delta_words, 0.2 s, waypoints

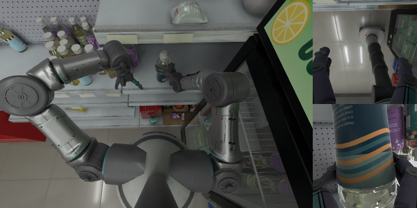R 34 535 433, -40 35 85, -91 0 -42, 57, tips 0 -34 96, 8 34 97, -8 34 97. L -109 463 268, 0 100 0, 100 0 -8, 83, tips 0 50 96, 8 -49 97, -8 -49 97. Camera 684, 0 92 39, 100 0 0

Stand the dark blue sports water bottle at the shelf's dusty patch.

R right 41 up 2 away 15 cw 5 close 15t500532492i500473495m500474496 L right 0
